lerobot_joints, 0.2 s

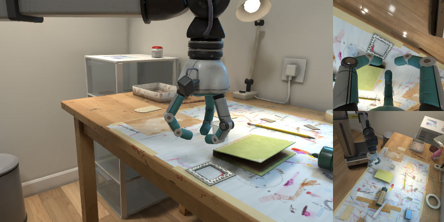R joints 92 185 197 0 -90 -134, 28 -822 58, 0 0 -100, 74 67 0, 30, tips 0 -23 133, 20 11 133, -20 11 132. Torso joints 574. Camera -435 -808 241, 96 11 -27, 12 -99 2
{"j1.pos": 91.6, "j2.pos": 184.8, "j3.pos": 197.4, "j4.pos": 0.2, "j5.pos": -90.0, "j6.pos": -133.6, "grip.pos": 21, "thumb_x.pos": 0.0, "thumb_y.pos": -23.3, "thumb_z.pos": 132.8, "index_x.pos": 20.0, "index_y.pos": 11.3, "index_z.pos": 132.5, "middle_x.pos": -20.0, "middle_y.pos": 11.4, "middle_z.pos": 132.4, "t1.pos": 574.1}

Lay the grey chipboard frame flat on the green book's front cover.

{"j1.pos": 91.6, "j2.pos": 184.8, "j3.pos": 197.4, "j4.pos": 0.1, "j5.pos": -90.0, "j6.pos": -133.6, "grip.pos": 21, "thumb_x.pos": 0.0, "thumb_y.pos": -22.9, "thumb_z.pos": 132.9, "index_x.pos": 19.7, "index_y.pos": 11.9, "index_z.pos": 132.8, "middle_x.pos": -19.6, "middle_y.pos": 11.9, "middle_z.pos": 132.8, "t1.pos": 558.2}
